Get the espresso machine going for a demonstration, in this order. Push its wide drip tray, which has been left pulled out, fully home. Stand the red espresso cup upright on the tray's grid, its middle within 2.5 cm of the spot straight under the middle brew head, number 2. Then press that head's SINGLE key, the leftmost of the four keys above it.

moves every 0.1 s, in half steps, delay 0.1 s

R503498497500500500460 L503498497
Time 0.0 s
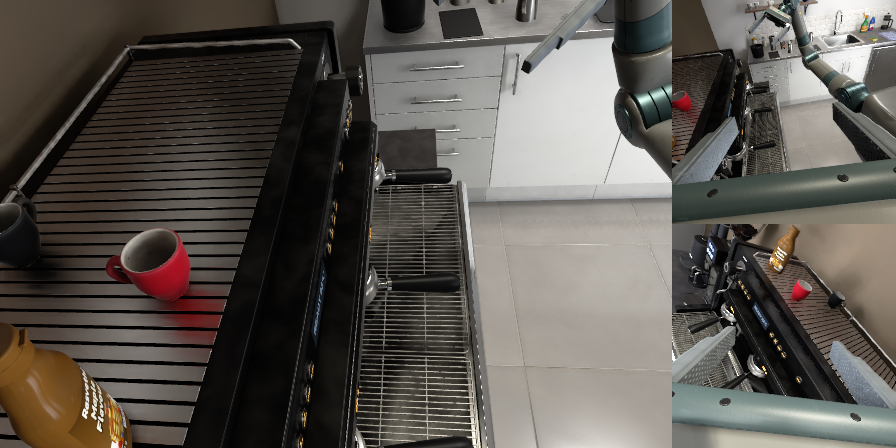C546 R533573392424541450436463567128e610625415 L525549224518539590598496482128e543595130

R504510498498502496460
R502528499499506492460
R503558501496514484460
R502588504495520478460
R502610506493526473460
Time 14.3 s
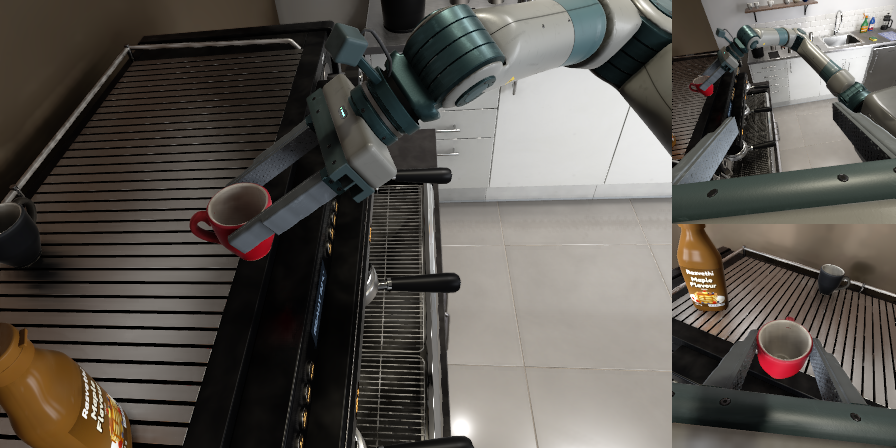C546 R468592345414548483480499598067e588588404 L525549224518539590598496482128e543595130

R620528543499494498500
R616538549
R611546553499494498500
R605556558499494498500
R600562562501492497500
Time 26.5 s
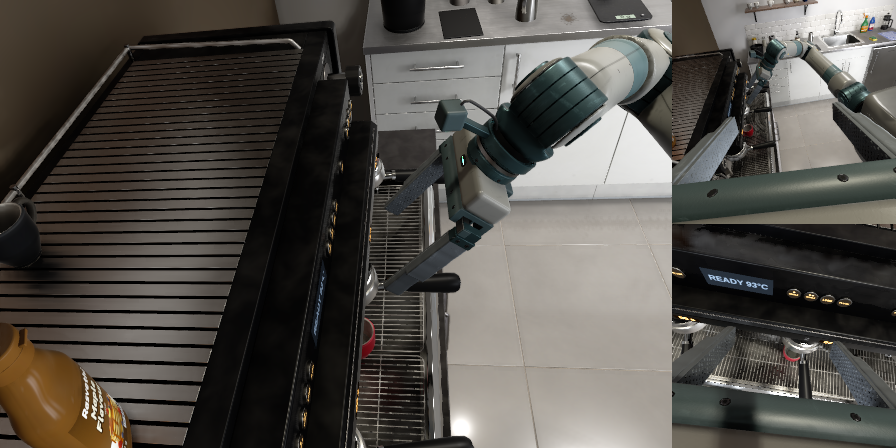C546 R502628359435576504507500600128e601607413 L525549224518539590598496482128e543595130

hold
hold
hold
hold
hold
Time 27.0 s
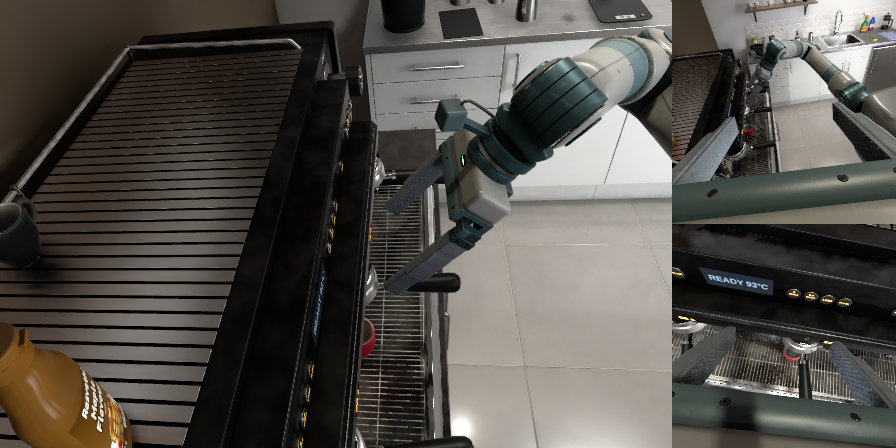C546 R502628359435576504507500600128e601607413 L525549224518539590598496482128e543595130

done
